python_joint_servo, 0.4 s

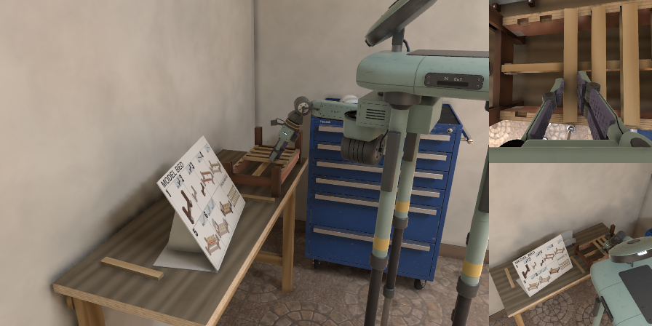R joints 97 90 -80 127 -85 71 21, 640 -151 100, 40 23 -89, 22 -96 -15, 23. Torso joints 619. Base. Camera -106 1187 660, 52 -77 -36, -83 -55 -2
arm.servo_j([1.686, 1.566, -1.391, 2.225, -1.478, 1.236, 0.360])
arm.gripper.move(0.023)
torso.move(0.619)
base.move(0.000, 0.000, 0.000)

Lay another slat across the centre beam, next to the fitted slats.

arm.servo_j([1.665, 1.630, -1.419, 2.309, -1.626, 1.229, 0.460])
arm.gripper.move(0.000)
